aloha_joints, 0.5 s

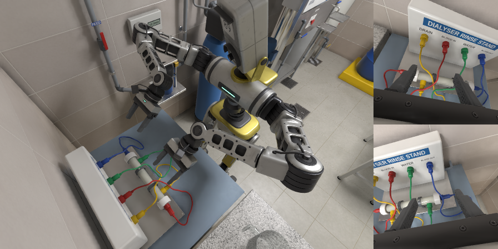R joints 118 50 -107 129 -122 74 86, 480 -168 268, 75 0 -67, 0 -100 0, 77. L joints 117 32 -110 117 -120 66 98, 513 74 255, 73 -10 -68, -1 -99 13, 76. Torso joints 454. Base. Camera 633 303 911, -40 -42 -82, -76 65 4
[2.047, 0.561, -1.922, 2.041, -2.103, 1.160, 1.703, 0.69, 2.059, 0.880, -1.871, 2.259, -2.128, 1.300, 1.495, 0.70, 0.454, 0.000, 0.000, 0.000]

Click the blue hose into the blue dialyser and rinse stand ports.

[2.152, 0.721, -1.968, 2.214, -2.079, 1.252, 1.616, 0.69, 2.060, 0.878, -1.870, 2.259, -2.127, 1.302, 1.495, 0.70, 0.454, 0.000, 0.000, 0.000]
